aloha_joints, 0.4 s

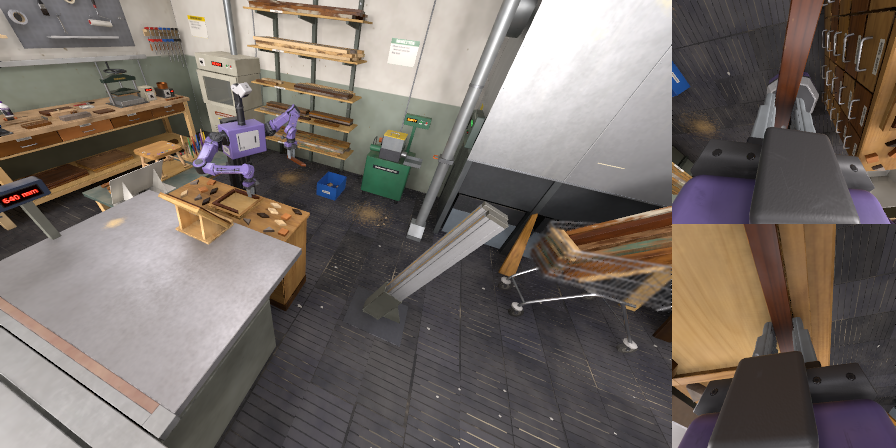R joints 61 51 114 101 34 116 -14, 509 -238 43, 0 0 -100, -36 93 0, 24. L joints 139 32 50 97 -22 -94 74, 501 158 251, 0 0 -100, 0 -100 0, 24. Torso joints 739. Base. Camera 2006 -979 1115, -49 59 -64, 71 69 10
[2.426, 0.554, 0.867, 1.686, -0.390, -1.649, 1.298, 0.26, 1.062, 0.893, 1.997, 1.760, 0.595, 2.018, -0.247, 0.26, 0.739, 0.000, 0.000, 0.000]

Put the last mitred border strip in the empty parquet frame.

[2.427, 0.554, 0.868, 1.686, -0.391, -1.648, 1.299, 0.15, 1.060, 0.893, 1.997, 1.760, 0.595, 2.016, -0.246, 0.42, 0.739, 0.000, 0.000, 0.000]
